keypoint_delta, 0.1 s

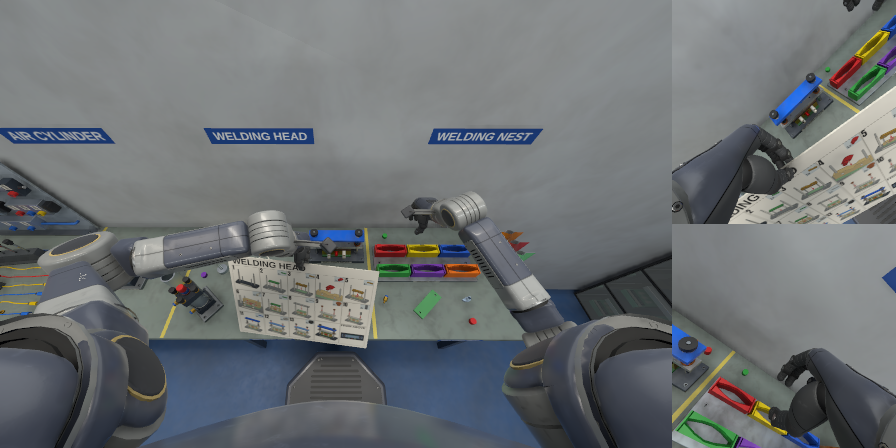R 252 578 411, 0 100 0, 1 0 100, 38, tips 15 20 124, 24 74 125, 6 73 125, -10 40 66, -22 39 60. L -94 558 262, -4 96 -27, -14 -27 -95, 0, tips 16 -43 124, 24 -55 126, 7 -55 125, -10 -41 57, -21 -40 52. Base. Head 0 54. Camera 822, 0 81 58, 100 0 0

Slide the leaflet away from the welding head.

R500500500500500495500500504t500500500i500500500m500500500r500500500l501500499 L500500491497500496500502504t501485494i498509497m499507497r499499499l500500500 B500500500
